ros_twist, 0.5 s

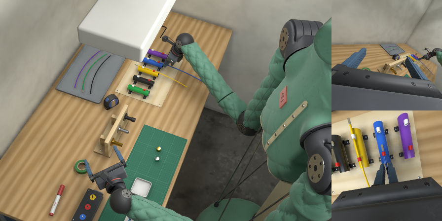R 484 -693 50, 36 -13 -92, -33 -94 0, 10. L 742 -13 253, 44 -89 -11, -88 -45 15, 110. Base. Camera 612 730 1597, -7 -59 -81, -100 -1 9

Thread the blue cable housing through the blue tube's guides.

right_twist: {linear: {x: -0.004, y: 0.000, z: 0.000}, angular: {x: 0.00, y: 0.00, z: 0.00}}
right_gripper: {position: 0.028}
left_twist: {linear: {x: -0.001, y: 0.001, z: 0.001}, angular: {x: 0.00, y: 0.00, z: 0.00}}
left_gripper: {position: 0.110}
cmd_vel: {linear: {x: 0.000, y: 0.000}, angular: {z: 0.000}}
